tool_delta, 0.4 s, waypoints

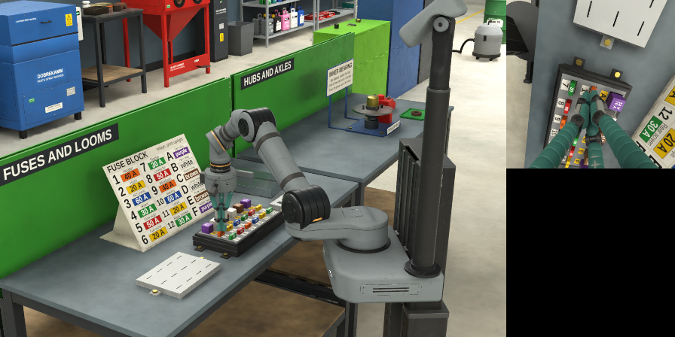R -104 981 2104, 0 100 0, -87 0 -49, 2. Base. Camera 1875, 0 35 94, 100 0 0

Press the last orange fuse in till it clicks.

R502500520500500500498 B500500500
